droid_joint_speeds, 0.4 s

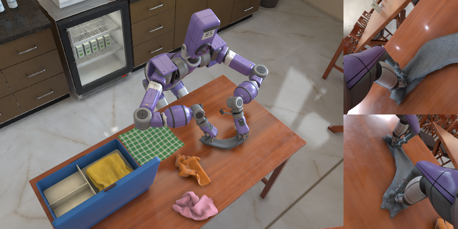R joints 115 60 -84 130 63 -67 42, 464 -136 30, -9 -6 -99, 85 51 -11, 0, tips 14 37 125, 20 50 126, 4 49 125, -13 47 121. L joints 116 29 -88 109 42 -80 64, 566 21 21, 7 13 -99, -96 28 -3, 0, tips 15 -38 126, 22 -51 126, 5 -51 126, -13 -47 122. Torso joints 261. Base. Camera 1142 -976 1486, -50 41 -77, 61 80 3

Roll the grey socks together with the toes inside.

[0.09, -0.12, 0.03, -0.13, 0.20, -0.15, -0.07, 1.00, 0.000, 0.000, 0.000, 0.000, 0.000, 0.000, 0.000, 0.000, 0.000, 0.000, 0.000, 0.000, 0.00, 0.00, 0.00, 0.00, 0.00, 0.00, 0.00, 1.00, 0.000, 0.000, 0.000, 0.000, 0.000, 0.000, 0.000, 0.000, 0.000, 0.000, 0.000, 0.000, 0.000, 0.000, 0.000, 0.000]
